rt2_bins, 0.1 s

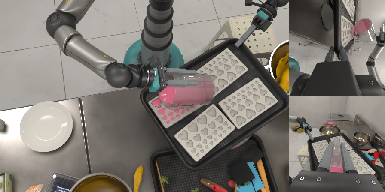R 463 -23 336, 7 95 -31, 100 -8 -1, 22. L 289 229 151, 54 -76 -37, 21 -30 93, 17. Camera 800 -256 1198, -33 9 -94, 19 98 2

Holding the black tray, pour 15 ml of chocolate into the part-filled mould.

0 125 133 128 128 128 128 254 128 128 128 128 128 128 211
